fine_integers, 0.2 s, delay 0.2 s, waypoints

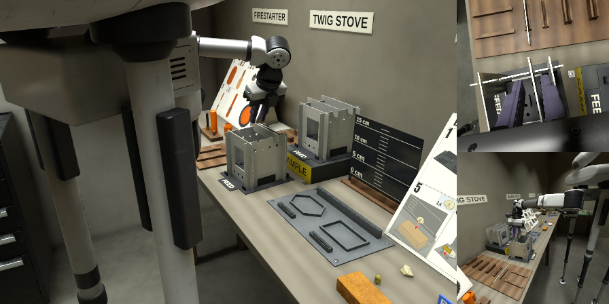R 709 154 177, 16 41 -90, 93 -37 0, 22. Base. Camera -136 -484 520, 68 62 -39, 65 -75 -4
70877,15437,17677,-23398,-15911,-5495,2197,0,0,0

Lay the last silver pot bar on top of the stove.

73443,21635,17677,-23363,-15893,-5497,2196,25,-51,-2
